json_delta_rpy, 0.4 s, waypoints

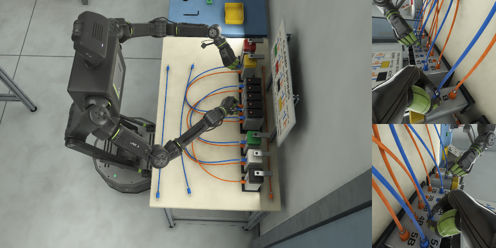R 654 -8 106, 79 8 -61, -9 100 1, 1, tips 18 36 124, 18 59 125, 7 45 63, -11 43 56, -22 42 51. L 656 247 105, 73 -1 -69, 1 100 0, 3, tips 15 -33 124, 16 -57 125, 7 -45 63, -10 -43 56, -22 -42 51. Base. Camera 449 -786 1607, -3 42 -91, 100 4 -1

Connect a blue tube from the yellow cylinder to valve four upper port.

{"right": {"position": {"x": 4.6, "y": 0.1, "z": -0.5}, "rotation": {"roll": -0.1, "pitch": 0.0, "yaw": 0.5}, "grip": 0.00, "thumb": {"thumb_x": 3.2, "thumb_y": 23.1, "thumb_z": -10.0}, "index": {"index_x": 2.1, "index_y": -23.4, "index_z": -10.5}, "middle": {"middle_x": -0.1, "middle_y": -0.5, "middle_z": 0.7}, "ring": {"ring_x": 0.6, "ring_y": -0.3, "ring_z": 0.1}, "little": {"little_x": 0.6, "little_y": -0.4, "little_z": 0.4}}, "left": {"position": {"x": 4.1, "y": -0.1, "z": -0.5}, "rotation": {"roll": 0.1, "pitch": 0.1, "yaw": 0.0}, "grip": 0.00, "thumb": {"thumb_x": 2.9, "thumb_y": -16.1, "thumb_z": -5.0}, "index": {"index_x": 2.0, "index_y": 14.0, "index_z": -5.0}, "middle": {"middle_x": 0.0, "middle_y": -0.1, "middle_z": 0.0}, "ring": {"ring_x": -0.5, "ring_y": 0.4, "ring_z": 0.0}, "little": {"little_x": 0.3, "little_y": 0.0, "little_z": 0.1}}, "base": {"forward": -0.2, "left": 0.0, "turn_left": 0.0}}
